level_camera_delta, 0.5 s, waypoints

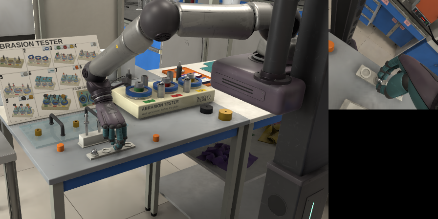R -122 558 1034, 0 100 0, 58 0 -81, 16, tips 15 30 125, 24 60 126, 7 61 125, -10 40 66, -21 39 60. Base. Camera 584, 2 39 92, 100 -6 0

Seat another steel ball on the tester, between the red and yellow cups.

R500460510500514500484t502516495i498488496m499493497r500500495l501501495 B500500500
